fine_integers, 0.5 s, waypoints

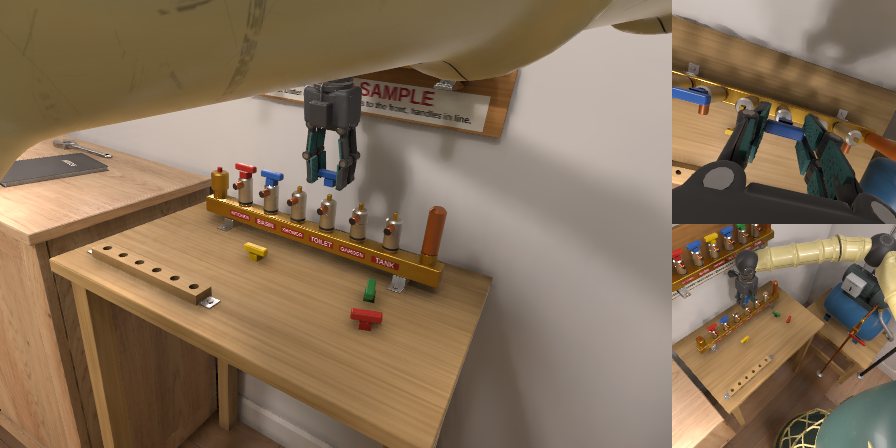R 781 94 926, 12 3 -99, 28 -96 0, 45. Camera 283 -379 1131, 68 61 -40, 70 -71 9
78071,9445,92564,-30898,-4496,-1937,4464

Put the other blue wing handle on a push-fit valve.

78065,9532,91071,-30894,-4498,-1939,3595
